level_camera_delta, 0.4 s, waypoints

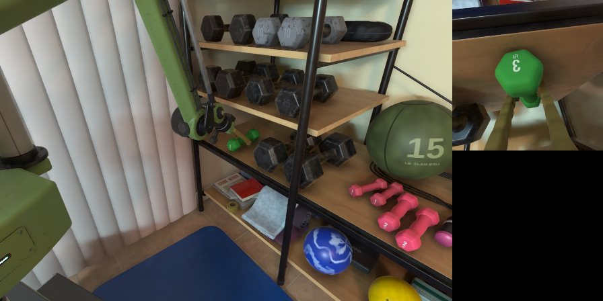R 69 464 949, 50 68 54, -73 0 68, 30. Camera 930, -1 48 88, 100 2 0

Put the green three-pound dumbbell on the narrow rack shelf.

R500500500500500500523
